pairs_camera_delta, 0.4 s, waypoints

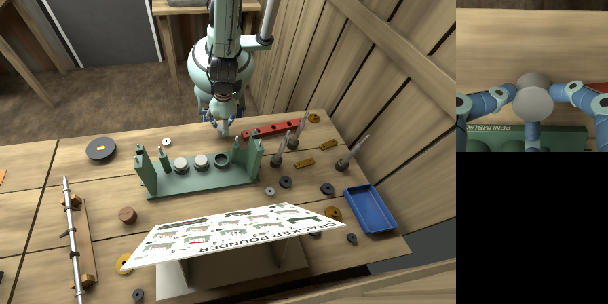R -21 -94 823, -4 57 82, 95 27 -14, 37, tips 0 -26 146, 23 15 146, -23 14 146. Base. Camera 685, 4 -57 -82

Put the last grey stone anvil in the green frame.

position x=-5 y=+57 z=-83 rotation rx=+0.4 ry=-4.2 rz=-6.2 grip=-15 thumb thumb_x=+0 thumb_y=+21 thumb_z=-9 index index_x=-26 index_y=-15 index_z=-14 middle middle_x=+26 middle_y=-15 middle_z=-15 | base forward=+0 left=+0 turn_left=+0.0
